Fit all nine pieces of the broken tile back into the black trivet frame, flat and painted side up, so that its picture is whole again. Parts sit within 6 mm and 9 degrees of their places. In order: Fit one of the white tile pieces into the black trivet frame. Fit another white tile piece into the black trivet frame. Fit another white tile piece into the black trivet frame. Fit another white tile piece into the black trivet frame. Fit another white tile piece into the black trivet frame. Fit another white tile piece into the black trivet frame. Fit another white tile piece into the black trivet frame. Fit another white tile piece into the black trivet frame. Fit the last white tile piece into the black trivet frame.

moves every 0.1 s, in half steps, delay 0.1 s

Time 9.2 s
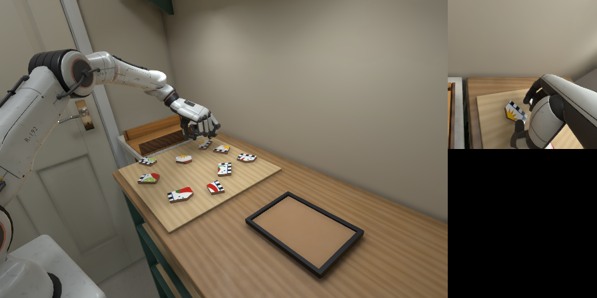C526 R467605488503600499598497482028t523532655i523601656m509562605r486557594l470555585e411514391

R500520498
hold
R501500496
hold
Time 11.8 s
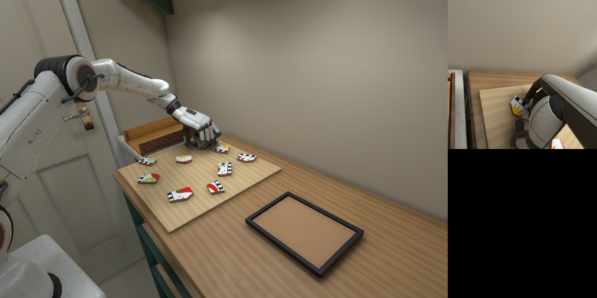C526 R466613488502600500598498482028t523532655i523601656m509562605r486557594l470555585e412517392

R505486495
R503494496498498500500
hold
R501498496500500500500
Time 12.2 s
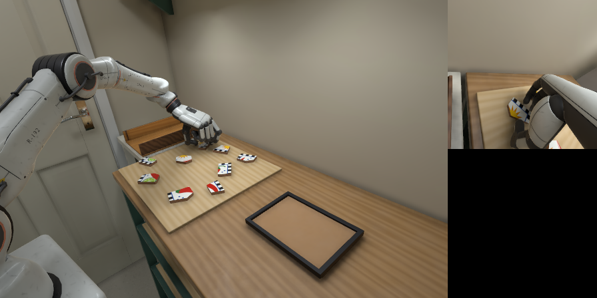C526 R467611487503600499598497482028t523532655i523601656m509562605r486557594l470555585e412516391

R501498496
Rt500505500i500497500
Rt501507500i501495500
hold
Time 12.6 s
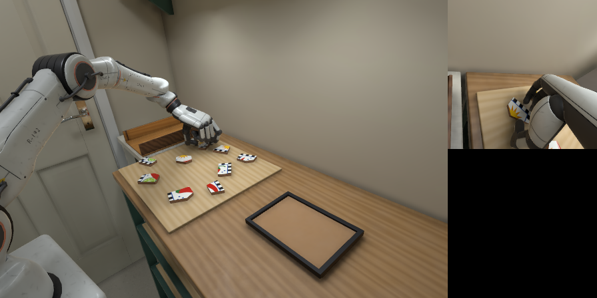C526 R467611487503600499598497482026t523533655i523600656m509562605r486557594l470555585e412516391

Rt500504500i500495500
Rt500502500i500495500
Ri500495500
Rt500502500i500499500
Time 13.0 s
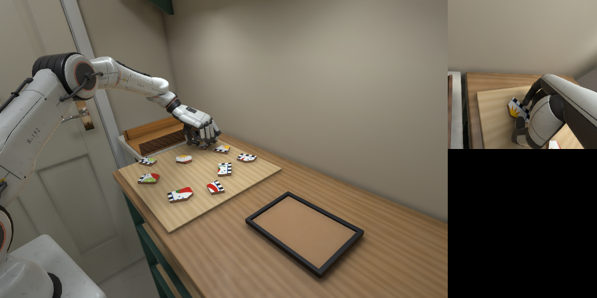C526 R467611487503600499598497482017t524540655i524594656m509562605r486557594l470555585e412516391

Rt500499499i500499499r500500499l500500499
Rt500502498i501496498m500500496r500500496l500500496
Rl501501496
Rt501504499i501495499m500500495r500500496l501501496
Rm500500495r500500496l501501496
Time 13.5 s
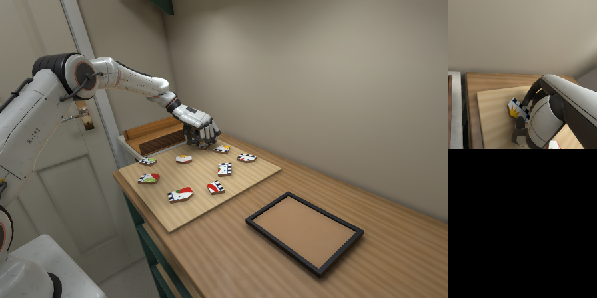C526 R467611487503600499598497482017t524539654i525593656m509562601r486557590l470556581e412516391

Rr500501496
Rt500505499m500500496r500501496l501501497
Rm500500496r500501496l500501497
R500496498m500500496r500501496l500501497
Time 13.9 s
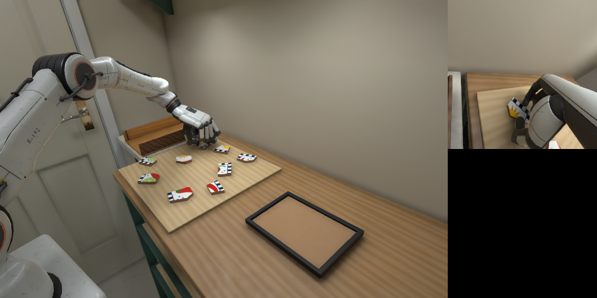C526 R467611487503600499598497482017t524539655i525592657m509562595r486558584l470558576e412516391

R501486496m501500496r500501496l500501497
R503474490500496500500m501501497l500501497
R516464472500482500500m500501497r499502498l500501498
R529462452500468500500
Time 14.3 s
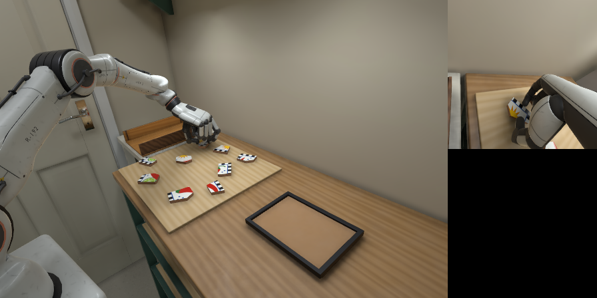C526 R468608486503600499599497485016t524540655i525592656m510562591r486559581l469559573e412514390

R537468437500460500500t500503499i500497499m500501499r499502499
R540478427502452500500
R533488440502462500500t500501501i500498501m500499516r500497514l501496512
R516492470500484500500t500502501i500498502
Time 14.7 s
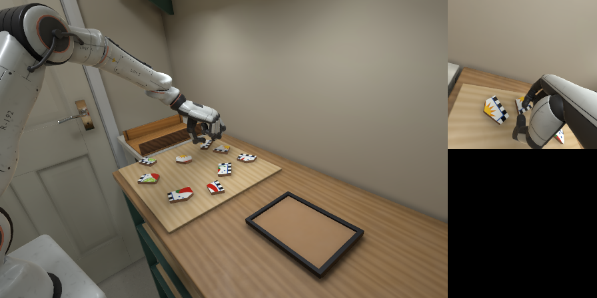C526 R476602473503600500599497517009t524545653i525587655m509563590r486560580l469559573e414495375

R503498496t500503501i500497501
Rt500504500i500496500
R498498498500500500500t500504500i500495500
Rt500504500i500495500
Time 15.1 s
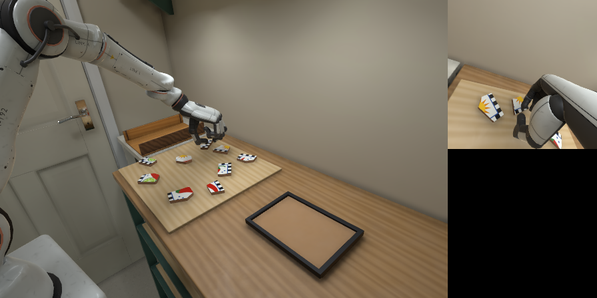C526 R477602472503600500598497520003t524548654i525583656m509562605r486557594l470555584e415492371

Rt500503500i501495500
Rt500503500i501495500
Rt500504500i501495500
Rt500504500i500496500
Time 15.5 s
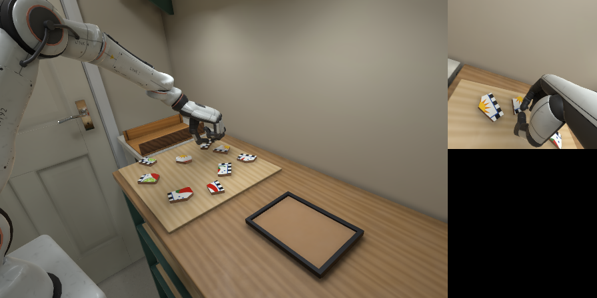C526 R477602471503600500598497520000t524553655i527577657m509562605r486557594l470555584e415491371

Rt500499500i499505500
R498492502500502500500t500492500i498512500
R492486511500508500500t500486501i498516500
R483488534500520500500t499484501i498517500
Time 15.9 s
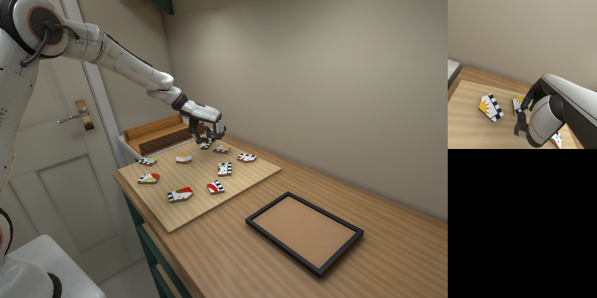C526 R476600473503600500598497518007t524546655i525587657m509562605r486557594l470555584e414492372

R472496559500532500500t499487502i498512500
R466508568500536500500
R467518560500534500500t500497499
R481528538500524500500
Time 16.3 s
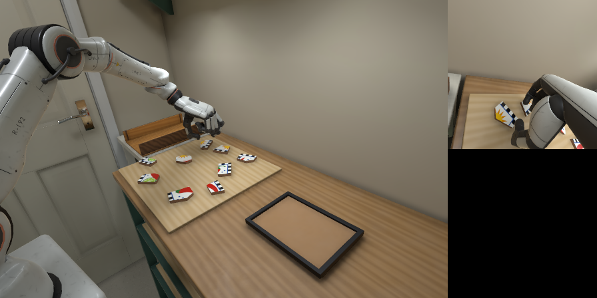C526 R471601484503600500600497496025t523534657i523599657m509562605r486557594l470555584e413503383

R492534517
R500524502502502500500
hold
hold
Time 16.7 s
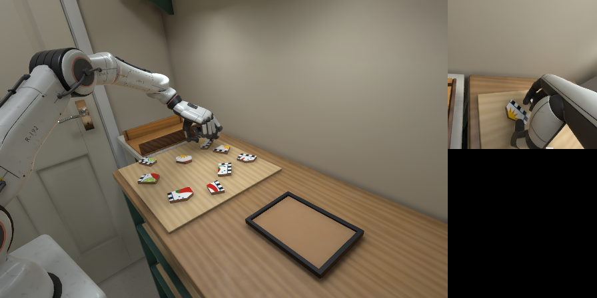C526 R469607488503600500599497488026t523533655i523599657m509562605r486557594l470555584e412513390

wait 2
R500500498
R498504498
R498508498
R498510498
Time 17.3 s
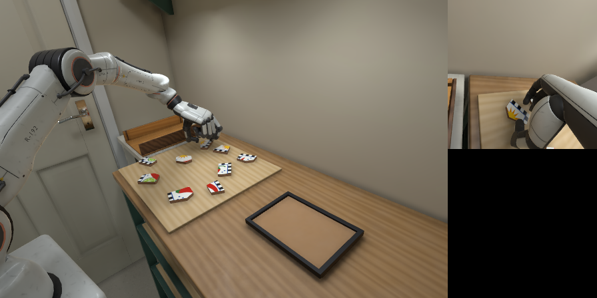C526 R469608488503600500599497488026t523533655i523599657m509562605r486557594l470555584e412514390

R500510498
R501510496
R501508496
hold
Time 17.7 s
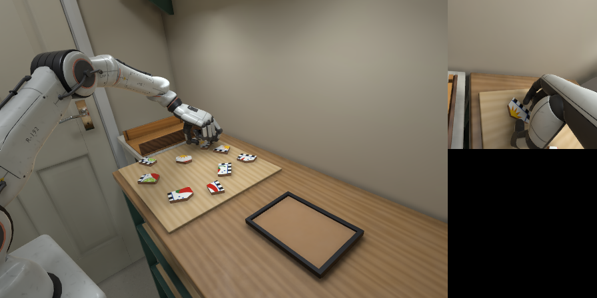C526 R468611488503600500599497489026t523533655i523599657m509562605r486557594l470555584e412515391

R500500498
hold
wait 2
Rt501508500i501494500
hold
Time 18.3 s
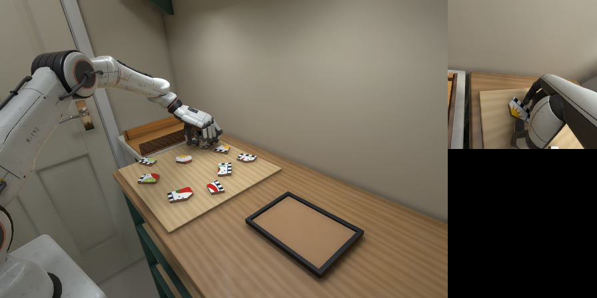C526 R468611488503600500599497488025t523534655i523599657m509562605r486557594l470555584e412515391

Ri501494500
Rt500498499i500499499
Rt500500499i501497498m500500499r500500499l501500499
Rt500501499i501496498m500499495r500500496l501501496
Rt500503499i500496499
Ri500496499m500500495r500500496l501501496
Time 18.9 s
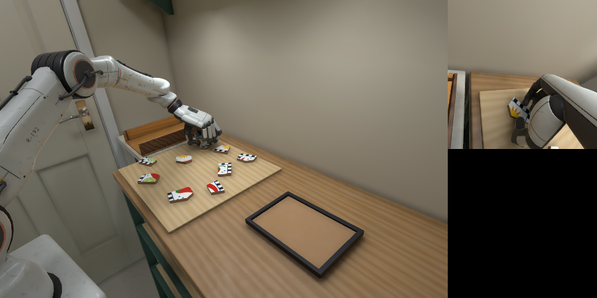C526 R468611488503600500599497488018t524538654i525593656m509562602r486557591l470556582e412515391

Rm500500495r500500496l500501497
Rt501504499r500501496l500501497
Ri501495499m500500496r500501496l500501497
R501492496m500500496r500501496l500501497
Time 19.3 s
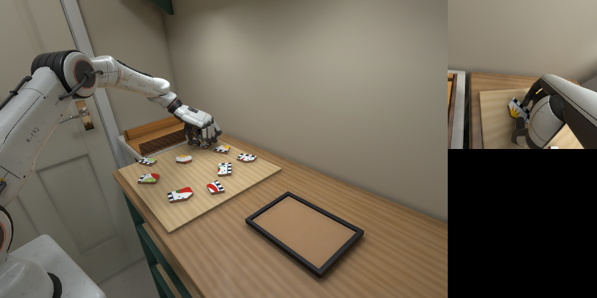C526 R468611488503600500599497488017t524538654i524593656m509561597r486557587l470557578e412515391

R501480494
R511468481500490500500m500501497r500501497l500501497
R526462459500474500500
R534464442500462500500t500505498m500501497r500502498l500501498
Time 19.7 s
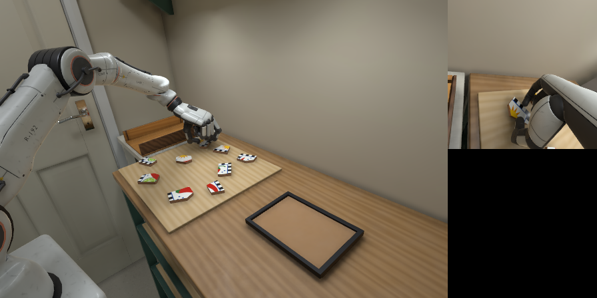C526 R470607486503600500600497494018t525538655i525592657m509562592r486559582l469559574e413507385

R540470429500454500500
R545480422500450500500m500501498r499502498
R548486414502446500500
R549490412502444500500
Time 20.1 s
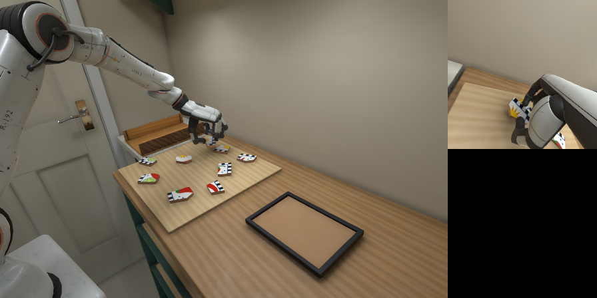C526 R478602473503600500597497524018t524539655i524592657m509563589r486560580l469559572e416492372

R546492414500446502500
R543494423500452502500
R534494444502464500500
R526496455500472500500
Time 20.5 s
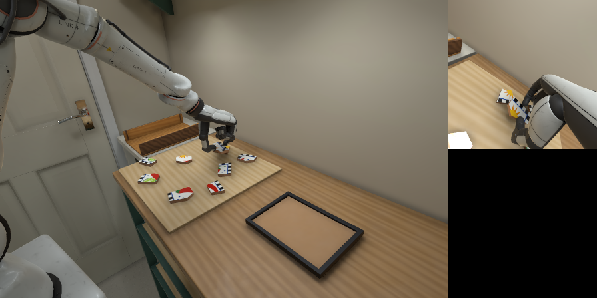C526 R488601456502600501580497561018t524539655i524592657m509564589r485561580l469559572e420481355

R521496463500478500500
R519496468500482500500
R516496472500482500500
R514498474500484502500
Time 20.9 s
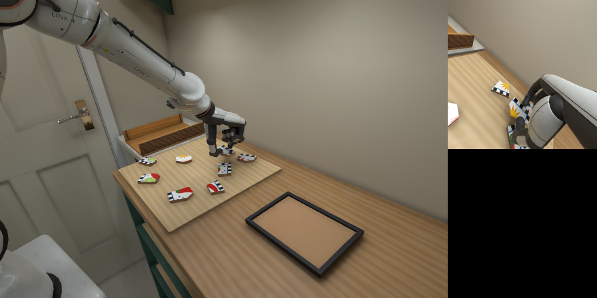C526 R493601448502600502567497574018t524539655i524592657m509564589r485561580l469559572e422479349

R513498476500484500500
R513498476500484500500
R514498472500484500500
R517498468500482502500
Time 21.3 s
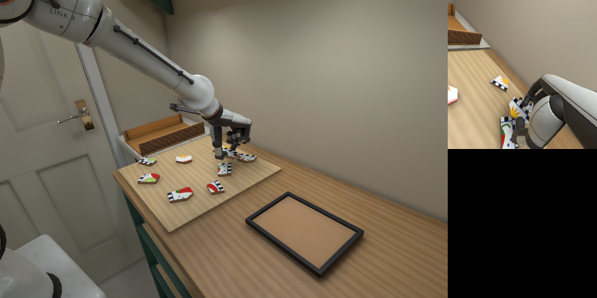C526 R496601442502600502556497583018t524539655i524592657m509564589r485561580l469559572e424478345

R517498466500478502500
R522498461500474500500
R527498453500468500500
R532498446500464500500
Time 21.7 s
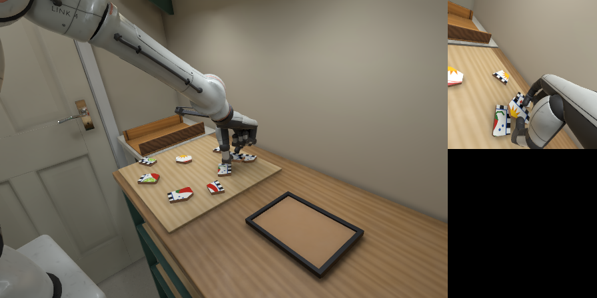C526 R500601435501600502544497590018t524539655i524592657m509564589r485561580l469559572e427478343

R538498433500456500500
R543500421500448502500
R551500410500442502500
R557502399500434502500
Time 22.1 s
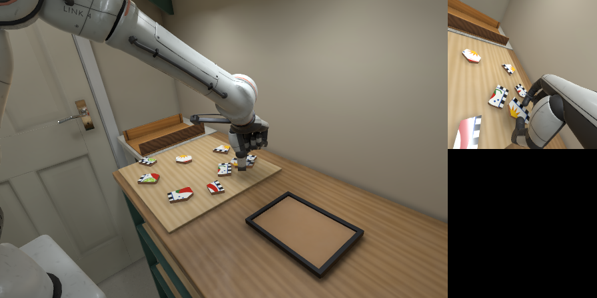C526 R508600422501600503513497599018t524539655i524592657m509564589r485561580l469559572e435481339

R560502391498430502500
R562504388495428503500
R557506397495432503500
R552508404495438503500
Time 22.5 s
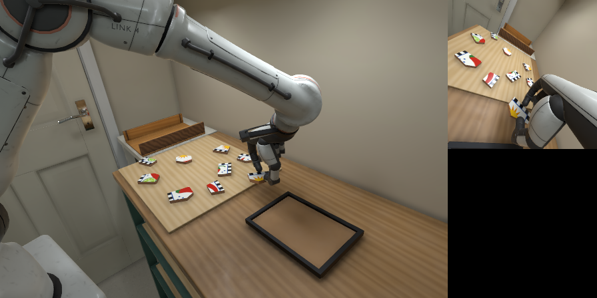C526 R520600401500600504463496593018t524539655i524592657m509564589r485561580l469559572e452490335

R544512417495448503500
R531520440494462501500
R517522462494476501500
R506514483
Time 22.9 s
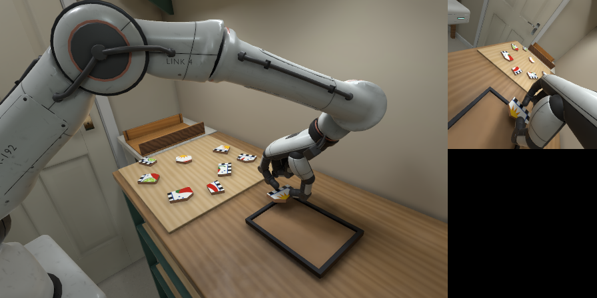C526 R531604383498600504429496570018t524539655i524592657m509564589r485561580l469559572e466505334

R501506494496496501500
hold
hold
hold
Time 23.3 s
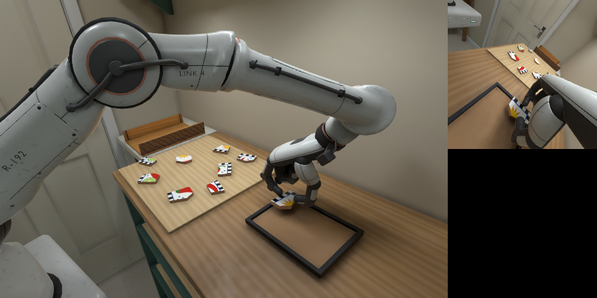C526 R531605382497600502427496568018t524539655i524592657m509564589r485561580l469559572e467507334

hold
hold
R496498501
hold
R496498501
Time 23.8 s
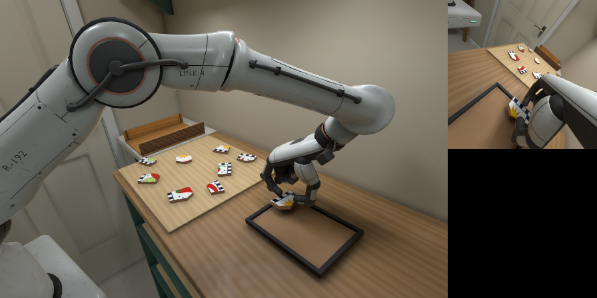C526 R531605382497600502427497568018t524539655i524592657m509564589r485561580l469559572e467507334

hold
hold
hold
R496498499503500496500
R495498503507498493500
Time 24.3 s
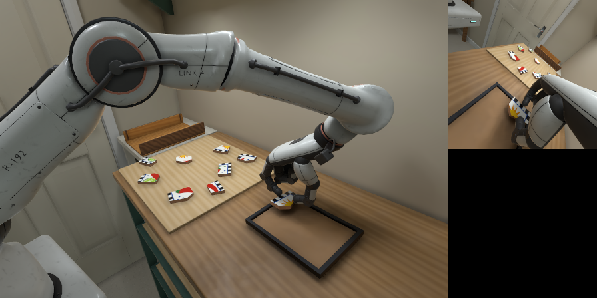C526 R531605382498600503427497568018t524539655i524592657m509564589r485561580l469559572e467506334

R495500505509498491500
R495502505507498493500
R496506501505498495500
R498508500
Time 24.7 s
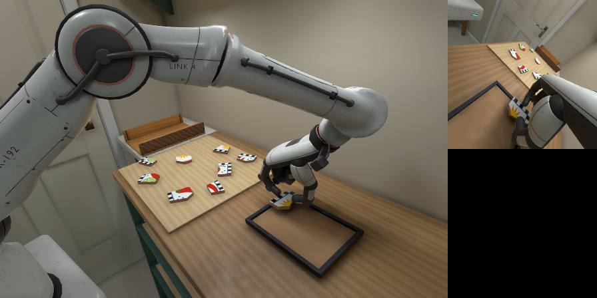C526 R531606383503600507426497567018t524539655i524592657m509564589r485561580l469559572e465504334

R498508500
R498508502
R497508504
R498506502
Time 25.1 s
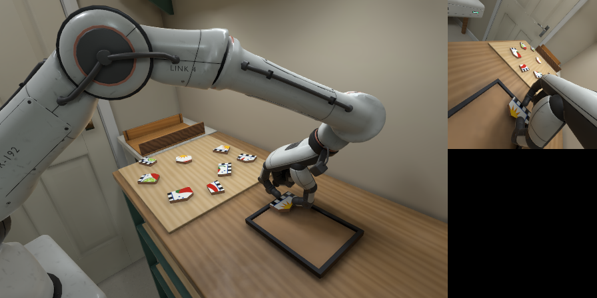C526 R531608384503600508426497567018t524539655i524592657m509564589r485561580l469559572e465504334

R498504502
R498502500
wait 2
Rt500502499i500497498
R498496500t500501500i500499500
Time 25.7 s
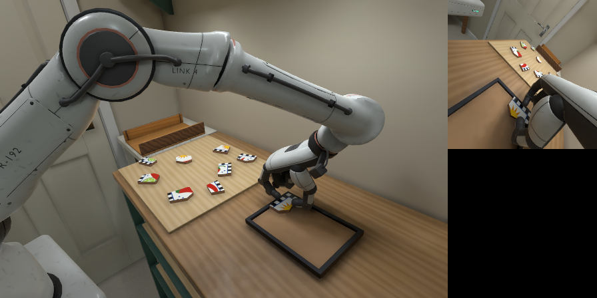C526 R531609384503600508426497567018t524538654i524592657m509564589r485561580l469559572e466505334

Rt500499500i500501500
R496492499t500498500i500502500
R496482499t500497500i500503500
R489470507500504500500t499493501i499508500m500499507r500500504l500500503
R463464533500516500500t499495500m500497510r500499506l501497507
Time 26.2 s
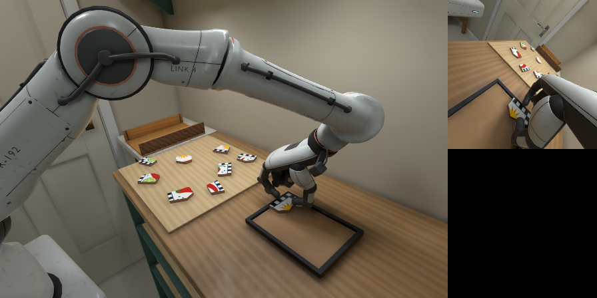C526 R530608384503600508426497567021t524537654i524594657m509564589r485561580l469559572e465504334

R435462562500528502500m500498511r501495507l501498505
R414474579498536502500m500500509r500497507l501498507
R408486584500542502500r500501505l501499506
R403492589500544502500m500501503r500501505l501498504
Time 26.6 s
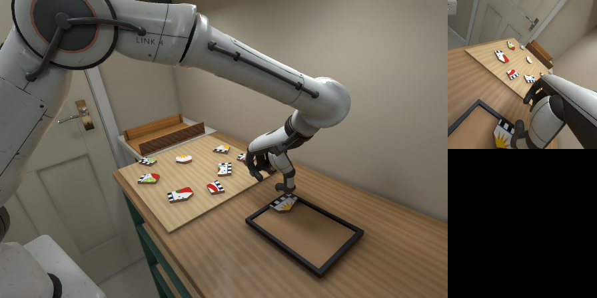C526 R519601395504600506439497579028t523532655i523601657m509561602r486557588l469557579e454492336

R405492586502542500500m500500502l501500502
R403494587502542500500l501500501
R405496586502542502500r500499501
R405498588504542503500
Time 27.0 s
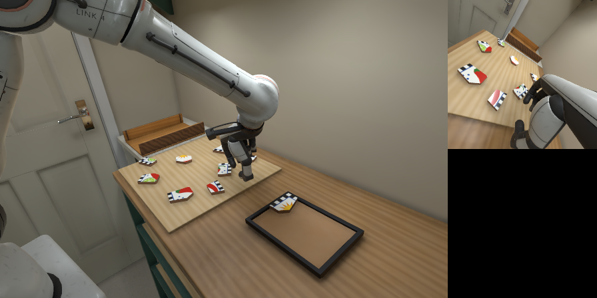C526 R496600417504600503472498596028t523532655i523601657m509562605r486558593l470556584e433479338

R405498588504542501500
R401498589504544501500
R406498584504542501500
R419498572504534501500
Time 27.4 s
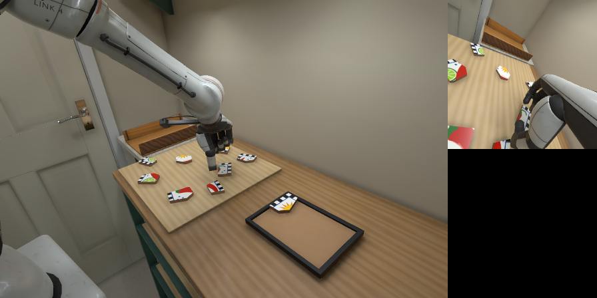C526 R478601433503600502499498600028t523532655i523601657m509562605r486557593l470556584e423476340

R435498560504528501500
R444500551502524502500
R453500544502520502500
R461498537502518500500
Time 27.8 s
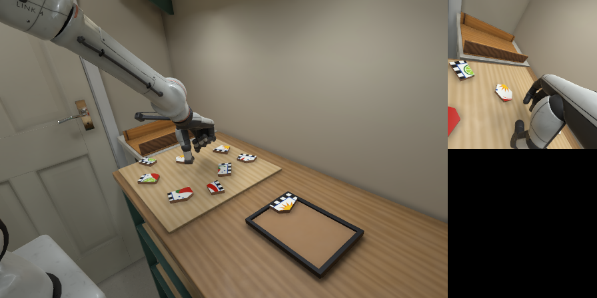C526 R463601447502600502522498597028t523532655i523601657m509562605r486557593l470556584e415475343

R466500530502514500500
R470500526502512500500
R475502523502512500500
R475502521502510500500
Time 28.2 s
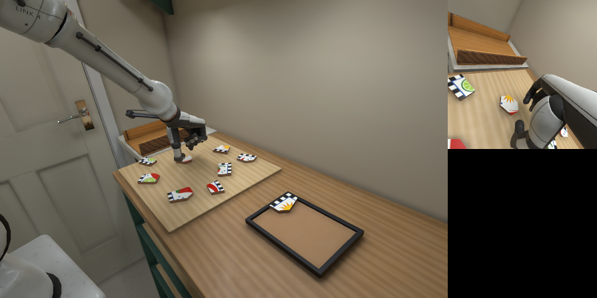C526 R455602454502600502534498594028t523532655i523601657m509562605r486557593l470556584e412475347

R477502519502510500500
R479504517502510500500
R480508515502510500500
R486514510
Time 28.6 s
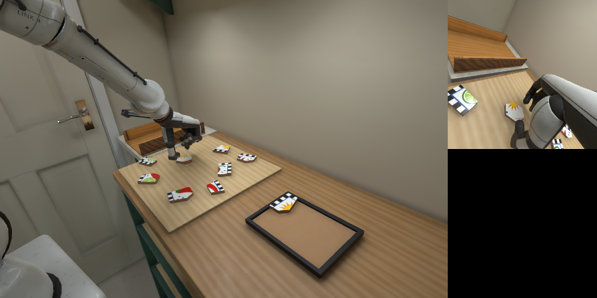C526 R451603458502600503540497591028t523532655i523601657m509562605r486557593l470556584e410476349

R491520507500504500500
R496516501
R498506500
hold
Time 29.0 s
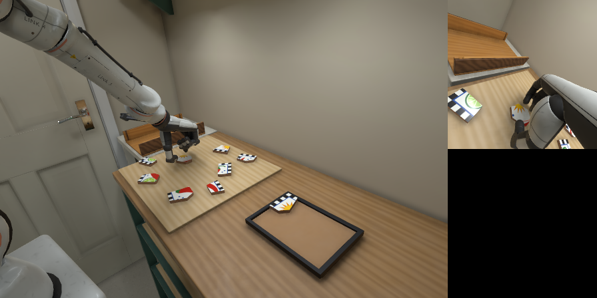C526 R449607461502600502544497590028t523532655i523601657m509562605r486557593l470556584e410478352

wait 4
R503498496
hold
R501498496
hold
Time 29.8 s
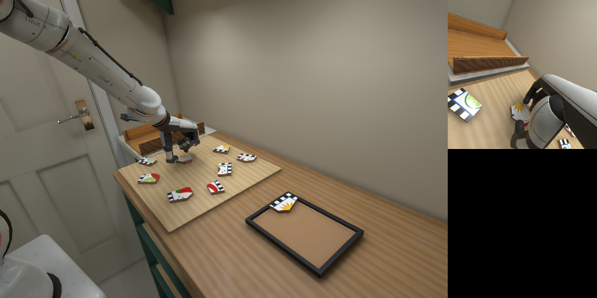C526 R449607460502600502544497590028t523532655i523601657m509562605r486557593l470556584e410478352

hold
R502502498502500502500
R502510500
R502514500
R500514498
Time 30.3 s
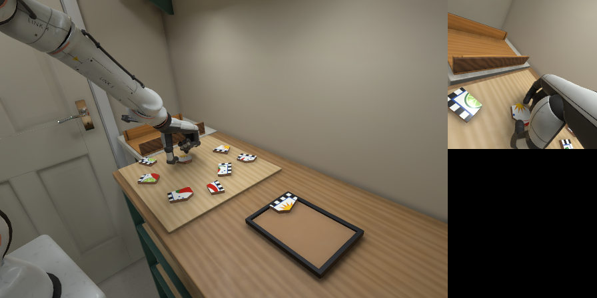C526 R449609461501600503544497590028t523532655i523601657m509562605r486557593l470556584e411478353

R500508498
R500504498
hold
hold
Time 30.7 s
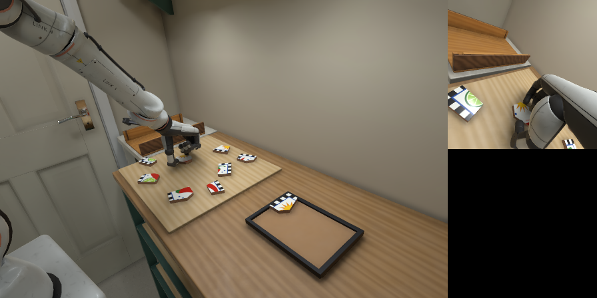C526 R449611461501600503544497590028t523532655i523601657m509562605r486557593l470556584e411479354

hold
Rt501508500i500495500
hold
Ri501495500
Rt500499500i501498499
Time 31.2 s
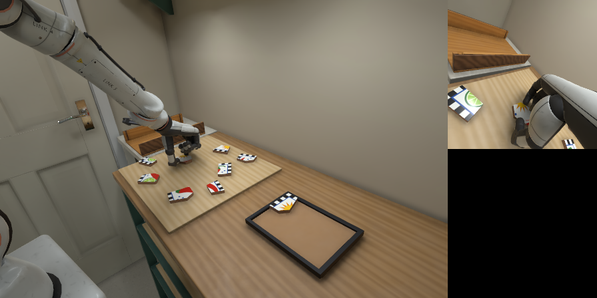C526 R449611461501600503544497590022t524537655i523598657m509562605r486557593l470556584e411479354

Rt500501499i501496498m500500498r500500498l500500499
Rt500503498m500499495r500500496l500500496
Ri500496499r500500496
Rt500505499m500500495r500500496l501501496
